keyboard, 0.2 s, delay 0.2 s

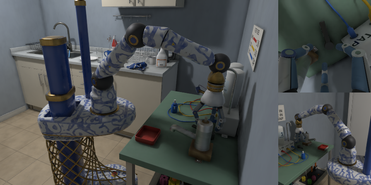R 294 420 684, 0 100 0, 100 0 -10, 70, tips 0 -43 147, 37 22 147, -37 22 147. Base. Camera 501, 0 39 92, 100 -1 0

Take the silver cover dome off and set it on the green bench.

> a8 r35 s15 e8
